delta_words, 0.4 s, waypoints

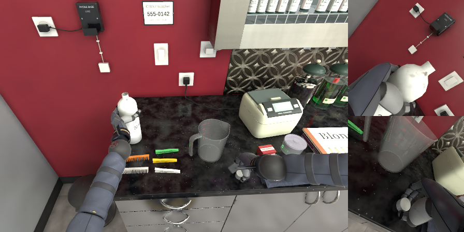R 256 647 414, 0 100 0, -3 0 100, 23, tips 14 27 125, 24 66 125, 6 65 125, -10 43 56, -22 42 51. L -178 499 632, 48 6 87, 88 -2 -48, 64, tips 12 -13 123, 23 -98 126, 4 -86 126, -12 -94 122, -27 -100 105. Camera 1578, 0 65 76, 100 0 0

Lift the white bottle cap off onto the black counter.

R away 1 close 15t502519495i499491498m500492497r500500500l500500500 L left 1 down 2 tipaway 0 open 32t485539491i500484494m500469498r499479496l498490493
